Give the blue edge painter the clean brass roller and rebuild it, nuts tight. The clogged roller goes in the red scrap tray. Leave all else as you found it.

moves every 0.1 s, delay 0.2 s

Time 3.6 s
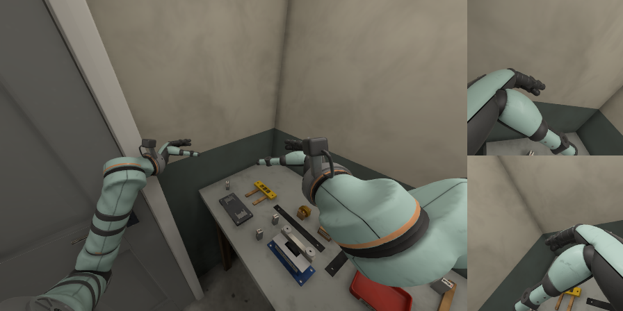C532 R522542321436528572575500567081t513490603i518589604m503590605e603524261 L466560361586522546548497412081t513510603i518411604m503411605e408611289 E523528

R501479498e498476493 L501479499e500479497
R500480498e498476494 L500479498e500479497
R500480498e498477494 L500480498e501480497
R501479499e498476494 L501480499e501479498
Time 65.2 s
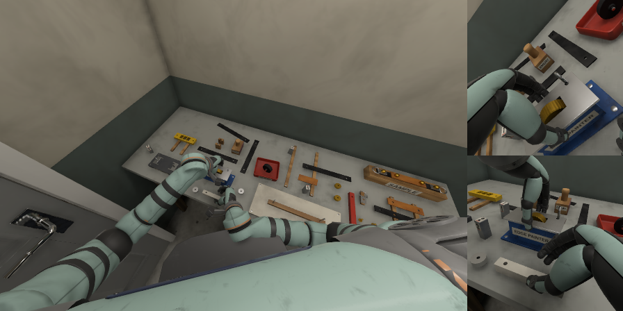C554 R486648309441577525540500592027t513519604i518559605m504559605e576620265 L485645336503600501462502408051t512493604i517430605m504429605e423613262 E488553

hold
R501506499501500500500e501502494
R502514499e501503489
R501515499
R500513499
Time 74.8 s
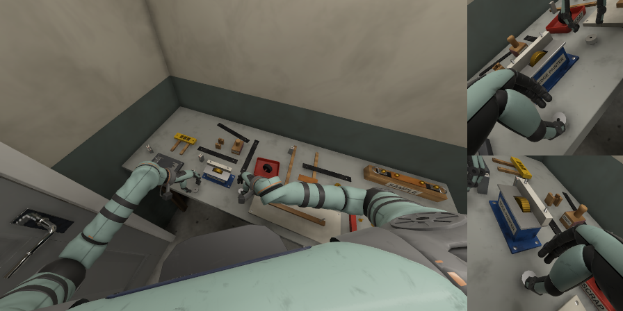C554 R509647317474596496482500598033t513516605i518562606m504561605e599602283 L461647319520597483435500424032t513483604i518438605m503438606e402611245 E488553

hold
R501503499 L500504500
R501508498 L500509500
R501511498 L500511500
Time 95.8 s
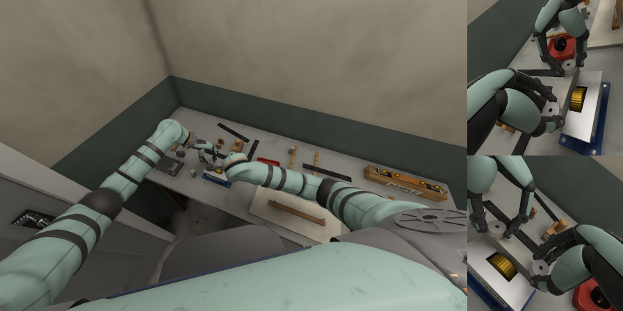C554 R495636336475597506523500597018t508522604i522551605m504555605e573607294 L477636344511597476410500457019t516477605i523446605m504445605e418596281 E488553

R501484499t504485500i498518500m500515500 L500485499t498515500i498485500m500486500
R502478498501497501500t503489500i497513500m500510500e503495505 L498479499500497500500t498511500e495496501
R504475497501493500500t502494500i496507500e508491508 L494474499500493500500i496493500e491496499
R509475496500489500500e515488509 L491474499500489500500
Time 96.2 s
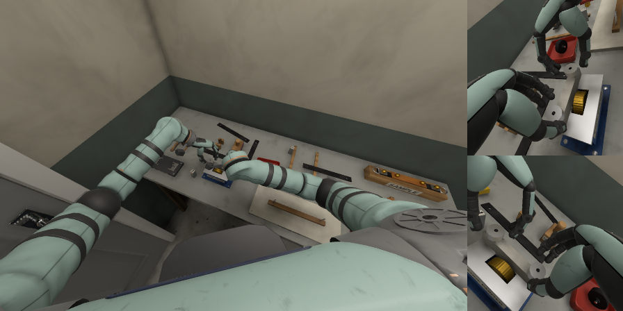C554 R496633336475597505523500597038t510514604i522563605m503565605e572608294 L477633344511597477410500457038t514486604i522436606m503435605e417595282 E488553

R511476494500486500500e522485509 L488477499500486500500
R511478494500486500500 L488479499500486500500
R510481495500487500500 L490481500500487500500i499500500
R507486496499490500500 L492486500500490500500
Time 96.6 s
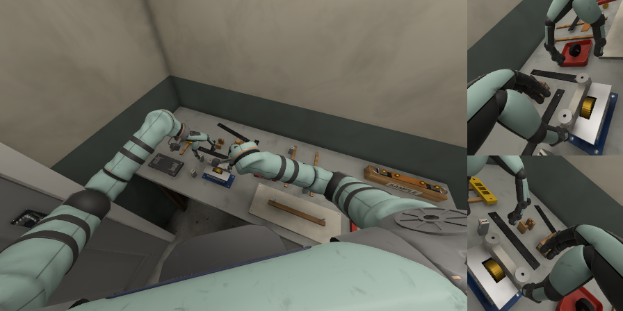C554 R499623334474597502507500600050t512508604i518570605m504570605e579603297 L473623344515597479418500443050t513492605i519429605m503430605e411594280 E488553

R505490497499494500500 L494490499500494500500
R503495498500497500500
L499498499
L500498499500500500500
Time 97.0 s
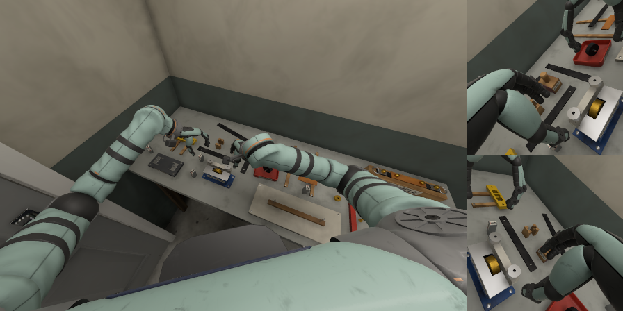C554 R502617332474597498492500600050t512508604i518570605m504570605e586598299 L469617345518597481427500431051t513493605i518429605m503429605e406593278 E488553

hold
hold
L500499499
hold
R501498499 L501499499
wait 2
L500498498
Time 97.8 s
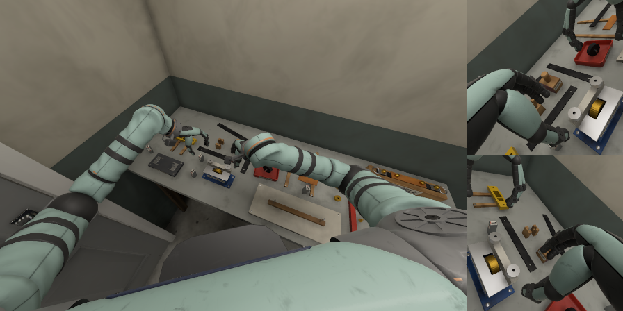C554 R503617332474597498491500600050t512508604i518570605m504570605e586598299 L469617345518597481427500431051t513493605i518429605m503429605e406593278 E488553

hold
hold
hold
hold
hold
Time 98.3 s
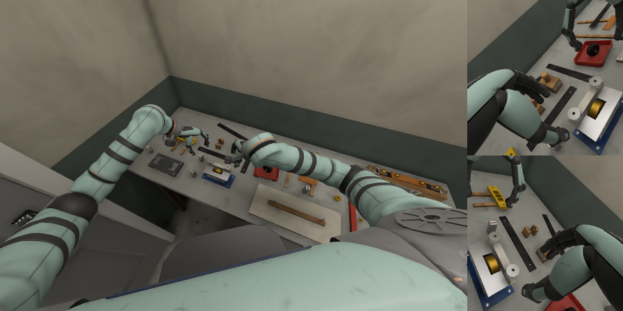C554 R503617332474597498491500600050t512508604i518570605m504570605e587598299 L469617344518597481427500431051t513493605i518429605m503429605e406593278 E488553

hold
hold
hold
hold
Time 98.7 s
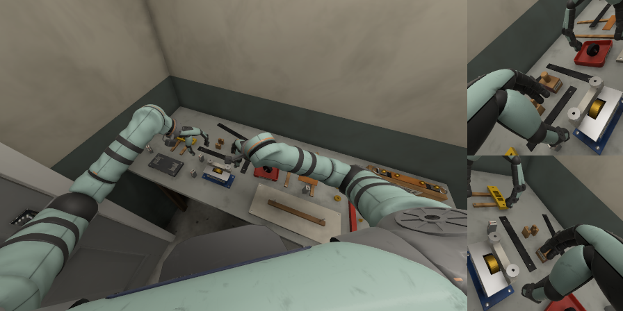C554 R503617332474597498491500600050t512508604i518570605m504570605e587598299 L469617344518597481427500431051t513493605i518429605m503429605e406593278 E488553

hold
hold
hold
hold
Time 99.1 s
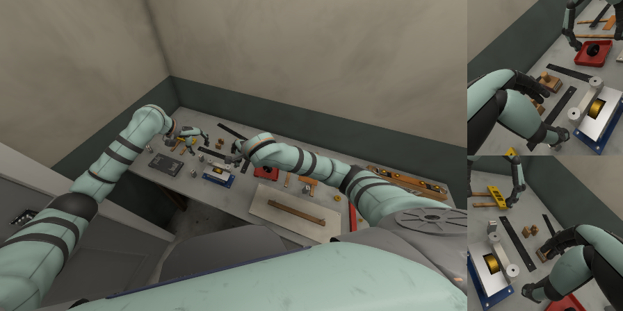C554 R503617332474597498491500600050t512508604i518570605m504570605e587598299 L469617344518597481427500431051t513493605i518429605m503429605e406593278 E488553

done
